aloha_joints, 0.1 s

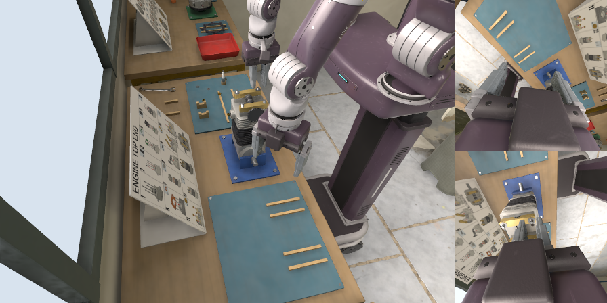R joints -27 17 23 112 0 28 117, 357 -35 283, 0 0 -100, -100 -1 0, 22. L joints 13 15 29 105 0 31 31, 399 269 282, 0 0 -100, 70 -72 0, 94. Torso joints 822. Base. Camera 587 657 787, -12 -65 -75, -98 21 -2
[0.231, 0.260, 0.510, 1.832, 0.002, 0.535, 0.536, 1.00, -0.478, 0.289, 0.410, 1.952, 0.002, 0.488, 2.040, 0.24, 0.822, 0.000, 0.000, 0.000]

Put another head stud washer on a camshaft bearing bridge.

[0.230, 0.261, 0.510, 1.831, 0.001, 0.535, 0.538, 1.00, -0.434, 0.269, 0.401, 1.960, 0.002, 0.513, 1.996, 0.24, 0.822, 0.000, 0.000, 0.000]
